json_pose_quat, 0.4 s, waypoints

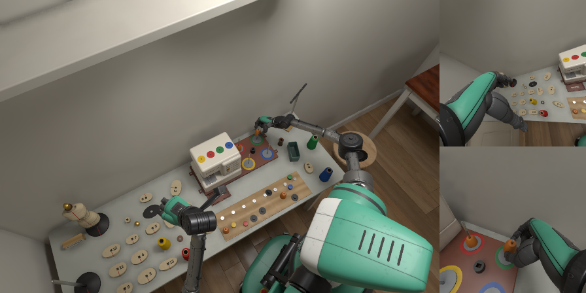R 594 -465 112, 17 37 -91, 91 -41 1, 15, tips 16 25 124, 15 66 125, 7 45 62, -10 42 56, -22 42 51. L 463 206 617, 0 0 -100, -100 0 0, 96, tips 15 12 123, 21 -106 124, 4 -106 125, -13 -107 122, -28 -104 102. Base. Camera 195 312 1507, 32 -36 -88, -79 -62 -4
{"right": {"position": [0.594, -0.465, 0.112], "rotation": [0.111, -0.820, -0.534, -0.176], "gripper": 0.015, "thumb": [0.016, 0.025, 0.124], "index": [0.015, 0.066, 0.125], "middle": [0.007, 0.045, 0.062], "ring": [-0.010, 0.042, 0.056], "little": [-0.022, 0.042, 0.051]}, "left": {"position": [0.463, 0.206, 0.617], "rotation": [0.000, 0.707, -0.707, 0.000], "gripper": 0.096, "thumb": [0.015, 0.012, 0.123], "index": [0.021, -0.106, 0.124], "middle": [0.004, -0.106, 0.125], "ring": [-0.013, -0.107, 0.122], "little": [-0.028, -0.104, 0.102]}, "base": [0.000, 0.000, 0.000]}

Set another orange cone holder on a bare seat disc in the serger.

{"right": {"position": [0.594, -0.463, 0.052], "rotation": [0.110, -0.820, -0.533, -0.177], "gripper": 0.000, "thumb": [0.017, 0.041, 0.119], "index": [0.018, 0.051, 0.120], "ring": [-0.010, 0.042, 0.057], "little": [-0.021, 0.041, 0.051]}}
